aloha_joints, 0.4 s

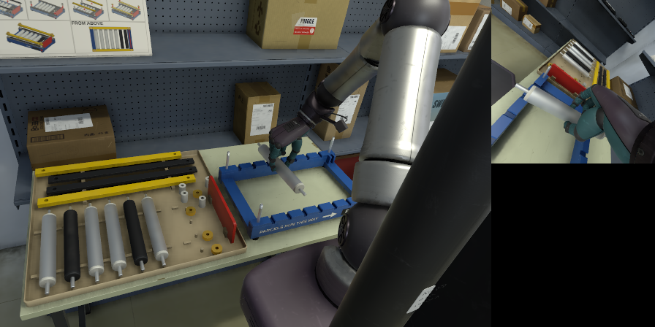R joints 33 44 9 92 30 65 -133, 486 -101 145, 0 0 -100, 0 100 0, 14, tips 15 28 124, 18 68 126, 6 45 63, -10 43 56, -22 42 51. Torso joints 664. Base. Camera -157 358 710, 71 -38 -59, -39 -91 13
[0.575, 0.771, 0.165, 1.597, 0.522, 1.135, -2.319, 0.14, 0.015, 0.028, 0.124, 0.018, 0.068, 0.126, 0.006, 0.045, 0.063, -0.010, 0.043, 0.056, -0.022, 0.042, 0.051, 0.664, 0.000, 0.000, 0.000]

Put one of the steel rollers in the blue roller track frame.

[0.700, 0.966, 0.099, 1.321, 0.451, 1.291, -2.420, 0.00, 0.019, 0.053, 0.115, 0.019, 0.042, 0.116, 0.006, 0.045, 0.063, -0.011, 0.042, 0.056, -0.022, 0.042, 0.051, 0.664, 0.000, 0.000, 0.000]
